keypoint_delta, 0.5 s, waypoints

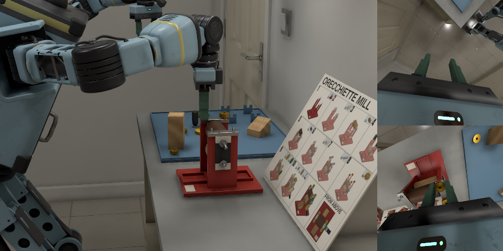R 36 376 1379, 0 100 0, -4 0 100, 24. L -155 289 2113, 0 100 1, -83 1 -55, 47. Base. Camera 543, 0 28 96, 100 1 0

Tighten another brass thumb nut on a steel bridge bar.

R501500501480500534520500463
